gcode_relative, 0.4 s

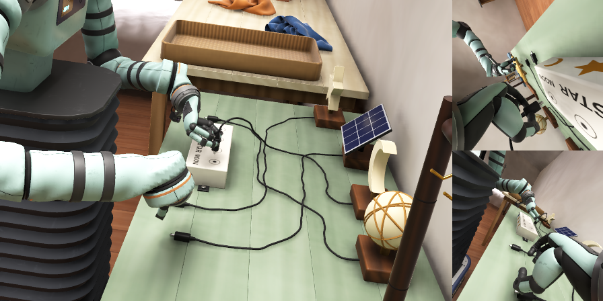R 348 -238 55, -15 33 -93, 36 90 26, 16, tips 14 19 90, 14 59 91, 5 37 62. L 419 -21 92, 89 -20 -41, 22 97 0, 4, tips 15 -27 90, 15 -49 92, 6 -38 53. Camera 440 -1141 605, -1 90 -43, 99 6 12

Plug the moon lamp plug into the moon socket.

T2 G91 G1 X-0.1 Y-0.1 Z-4.5 A0.0 B-2.0 C0.0 S0.0
